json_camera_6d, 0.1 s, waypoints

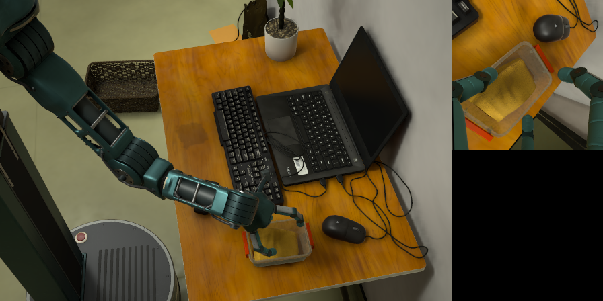R 131 195 1382, 58 48 66, 45 49 -75, 92, tips 0 -54 153, 47 27 153, -47 27 152. Camera 1318, -4 -61 -79
{"arm": {"position": [0.131, 0.195, 1.382], "rotation": [0.682, -0.727, -0.074, 0.447, 0.495, -0.745], "gripper": 0.092, "thumb": [0.000, -0.054, 0.153], "index": [0.047, 0.027, 0.153], "middle": [-0.047, 0.027, 0.152]}}

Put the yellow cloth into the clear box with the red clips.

{"arm": {"position": [0.114, 0.178, 1.359], "rotation": [0.594, -0.789, -0.154, 0.395, 0.453, -0.799], "gripper": 0.093, "thumb": [0.000, -0.054, 0.153], "index": [0.048, 0.027, 0.153], "middle": [-0.048, 0.028, 0.152]}}
